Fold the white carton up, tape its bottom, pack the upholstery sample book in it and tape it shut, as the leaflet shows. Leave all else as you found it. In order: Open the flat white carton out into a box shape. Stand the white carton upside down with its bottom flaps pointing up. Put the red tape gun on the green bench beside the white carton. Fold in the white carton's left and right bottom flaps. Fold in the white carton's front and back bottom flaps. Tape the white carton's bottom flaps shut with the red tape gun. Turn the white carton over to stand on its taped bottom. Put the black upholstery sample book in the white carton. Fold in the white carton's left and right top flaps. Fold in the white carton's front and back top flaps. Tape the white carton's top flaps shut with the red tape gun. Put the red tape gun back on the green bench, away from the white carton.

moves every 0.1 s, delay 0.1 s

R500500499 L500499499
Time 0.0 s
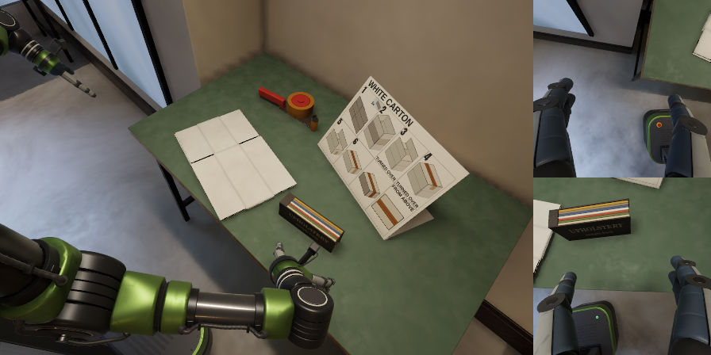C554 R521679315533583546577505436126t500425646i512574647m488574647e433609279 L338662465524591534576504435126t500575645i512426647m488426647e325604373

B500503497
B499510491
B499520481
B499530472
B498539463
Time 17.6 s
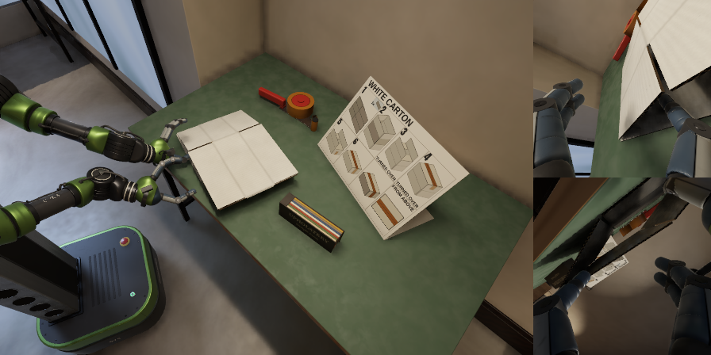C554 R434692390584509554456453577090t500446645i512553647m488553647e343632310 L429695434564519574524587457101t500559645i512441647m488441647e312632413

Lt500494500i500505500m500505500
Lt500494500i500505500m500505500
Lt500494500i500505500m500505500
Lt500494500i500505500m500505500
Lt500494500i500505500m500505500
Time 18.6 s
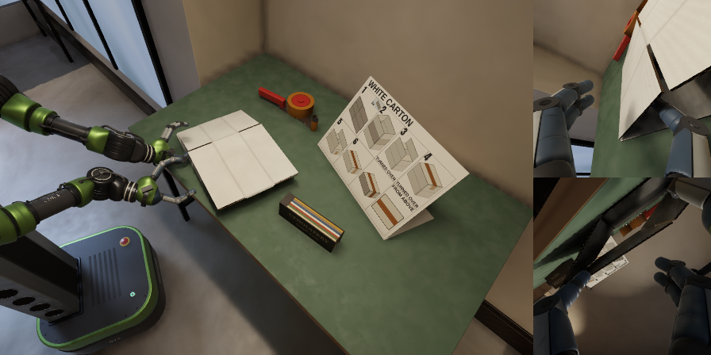C554 R434692390584509554456453577090t500446645i512553647m488553647e343632310 L429695434564519574524587457071t500543645i512454647m488454646e312632413

Lt500495500i500505500m500505500
Lt500495500i500505500m500505500
Lt500495500i500505500m500505500
Lt500495500i500505500m500505500
Lt500495500i500505500m500505500
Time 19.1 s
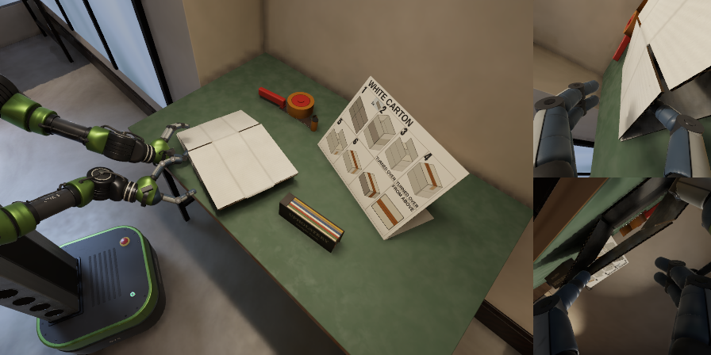C554 R434692390584509554456453577090t500446645i512553647m488553647e343632310 L429695434564519574524587457057t500535645i512461647m488461646e312632413

Lt500501500i500505500m500505500
Lt500502500i500505500m500505500
Li500505500m500505500
Li500505500m500505500
Li500505500m500505500
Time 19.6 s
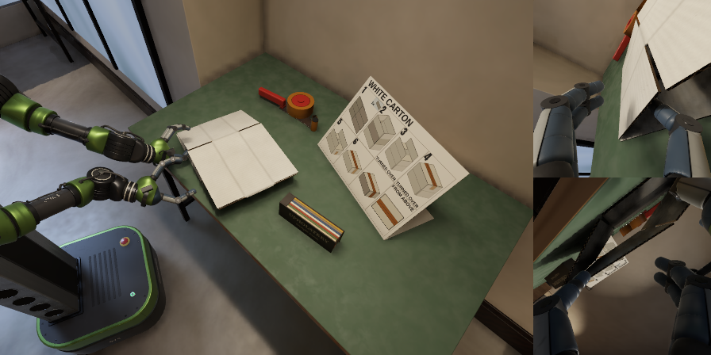C554 R434692390584509554456453577090t500446645i512553647m488553647e343632310 L429695434564519574524587457049t500535645i512469647m488468647e312632413

Li500505500m500505500
Li500505500m500505500
Li500505500m500505500
Li500505500m500505500
Li500505500m500505500
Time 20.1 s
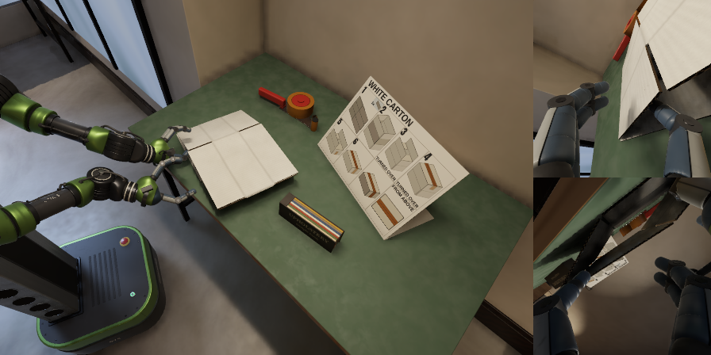C554 R434692390584509554456453577090t500446645i512553647m488553647e343632310 L429695434564519574524587457043t500535645i512475647m488475647e312632413

Li500505500m500505500
Li500505500m500505500
Li500505500m500505500
Li500505500m500505500
Li500505500m500505500
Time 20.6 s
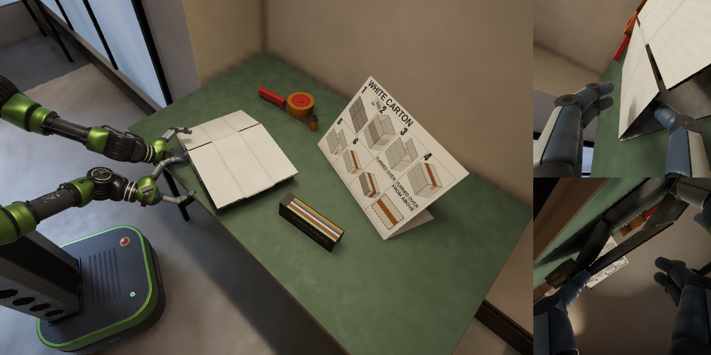C554 R434692390584509554456453577090t500446645i512553647m488553647e343632310 L429695434564519574524587457036t500535645i512482647m488482647e312632413

Li500505500m500505500
Li500505500m500505500
Li500505500m500505500
Li500505500m500505500
Li500505500m500505500
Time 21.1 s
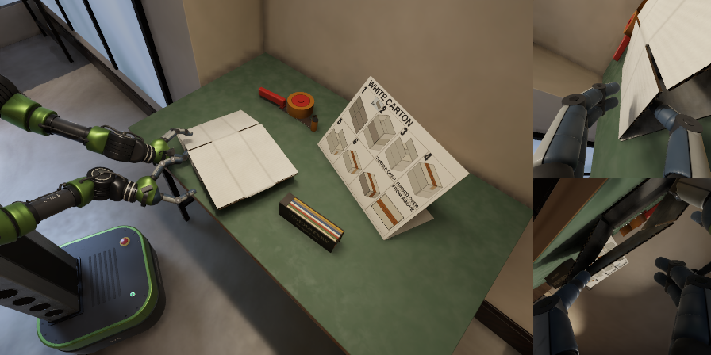C554 R434692390584509554456453577090t500446645i512553647m488553647e343632310 L429695434564519574524587457028t500535645i512490647m488490647e312632413

Li500505500m500505500
Lt500497500i500502499m500502499
Lt500489498i500506497m500506497
Lt500495500i500502500m500502500
Lt500497500i500502500m500502500
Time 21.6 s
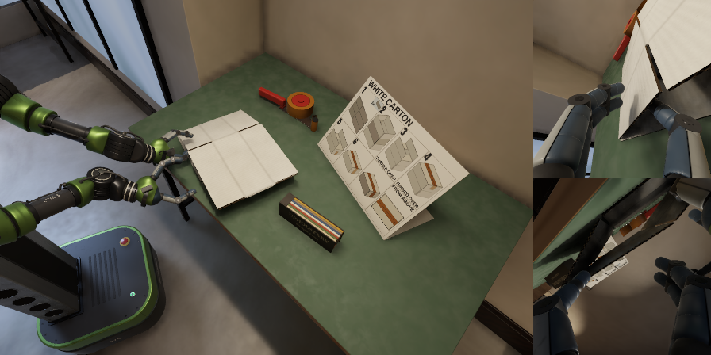C554 R434692390584509554456453577090t500446645i512553647m488553647e343632310 L429695434564519574524587457020t500532645i512495646m488495646e312632413

Lt500492498i500507497m500506497
Lt500480494i500515493m500515493
Lt500478492i500516492m500516492
Li500513494m500513494
Lt500485495m500513495
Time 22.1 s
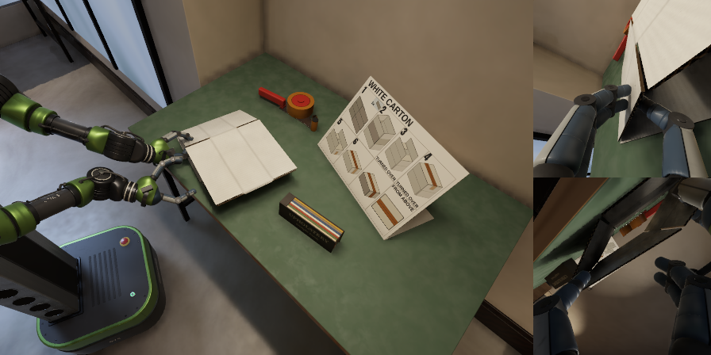C554 R434692390584509554456453577090t500446645i512553647m488553647e343632310 L429695434564519574524587457000t500519642i512505643m488504643e312632413

hold
Lt500485494i500512494
Lt500483494m500513493
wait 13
L499499499t500483493i500511494m500514492
hold
hold
hold
R500499501 L496492506494500496500
R502499501 L492486512488500493500
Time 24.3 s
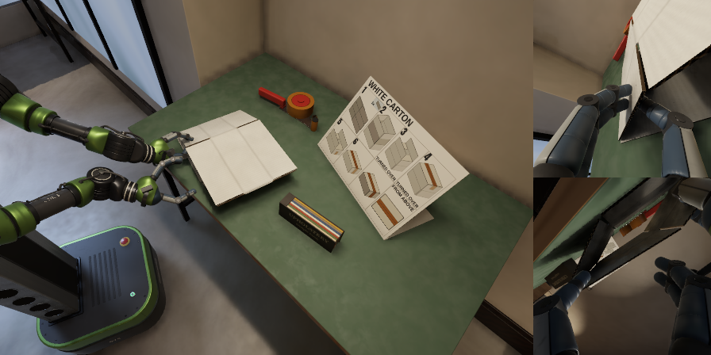C554 R434692390584509554456453577090t500446645i512553647m488553647e343632310 L429695434564519574524587457000t500520643i512506644m488505644e311632413

R503499502 L489481517484500491500
R503499502 L488481518484500490500
R503499502 L489482518484500490500
R503500502 L490483518484500490500
R504500502 L490484517484500490500
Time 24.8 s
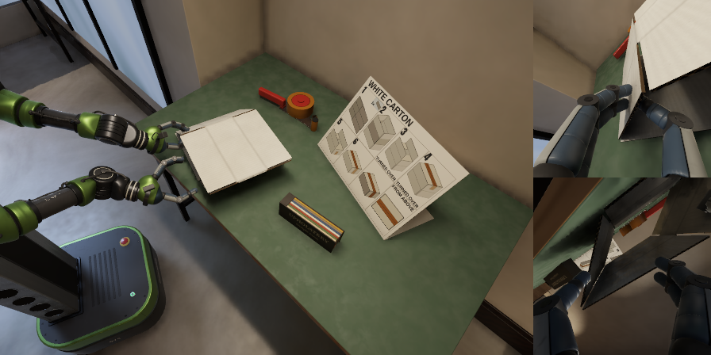C554 R435692391584509554456453577090t500446645i512553647m488553647e344632312 L425688441567527569535571438000t500520643i512506644m488504644e298632415

R504499502 L489486517484500490500
R503499502 L489487517483500490500
R503499502 L488489518483499490500
R503500502 L488489519483499490500
R505500503t500505500i500496500m500496500 L489490518485500491500
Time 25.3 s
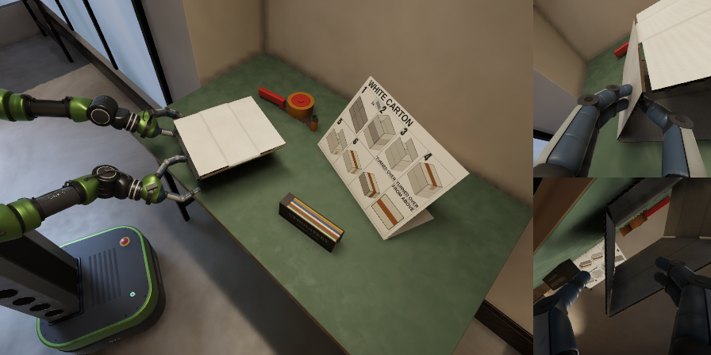C554 R437692392584509554456453577090t500446645i512553647m488553647e345632314 L420682449571534561544547423000t500520643i512506643m488504644e290632412

R511500507 L493493512489500493500i500510494m500515490
R519499511t500509500i500492500m500492500
R524498514t500506500i500495500m500495500 L499498501
R525499513t500506500i500495500m500495500
R521499512t500505500i500495500m500495500
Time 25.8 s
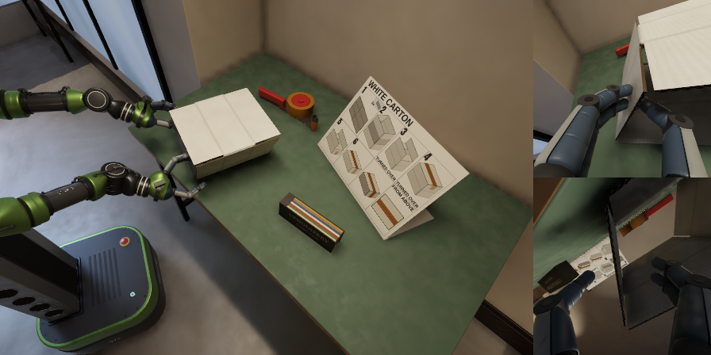C554 R444692396584509554456453576074t500454645i512546647m488546647e349632321 L418680453574535557547534418000t500520643i512506643m488504644e289632411

R517499509t500505500i500495500m500495500
R510499506t500505500i500495500m500495500
Rt500505500i500495500m500495500
Rt500505500i500495500m500495500
Rt500505500i500495500m500495500
